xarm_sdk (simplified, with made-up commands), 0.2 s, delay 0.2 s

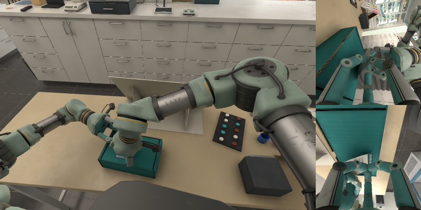R 333 193 106, 6 24 -97, -88 47 6, 0, tips 0 -8 132, 6 3 132, -7 3 133. L 390 225 123, -22 -97 -13, 33 -20 92, 0, tips 0 4 146, 7 -4 145, -5 -4 146. Base. Camera 105 23 622, 68 16 -72, 23 -97 0
right.set_servo_cartesian([333.0, 193.0, 105.7, 176.3, 13.8, -118.9])
right.set_gripper_position(0)
right.move_thumb(0.0, -8.3, 131.8)
right.move_index(6.0, 3.4, 132.3)
right.move_middle(-7.0, 2.9, 132.7)
left.set_servo_cartesian([389.6, 225.1, 123.0, 97.8, 21.2, -9.9])
left.set_gripper_position(0)
left.move_thumb(0.0, 4.2, 146.1)
left.move_index(7.1, -4.3, 145.0)
left.move_middle(-5.0, -4.3, 146.3)
base.move(0.0, 0.0, 0.0)

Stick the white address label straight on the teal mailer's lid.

right.set_servo_cartesian([335.7, 210.0, 96.0, 178.2, 15.0, -118.4])
right.move_thumb(0.0, -5.5, 130.8)
right.move_index(2.9, 2.7, 130.8)
right.move_middle(-3.5, 0.9, 131.1)
left.set_servo_cartesian([391.4, 224.9, 116.1, 98.0, 21.1, -9.9])
left.set_gripper_position(171)
left.move_thumb(0.0, -18.7, 130.2)
left.move_index(-18.8, 10.7, 124.0)
left.move_middle(23.0, 13.7, 121.3)
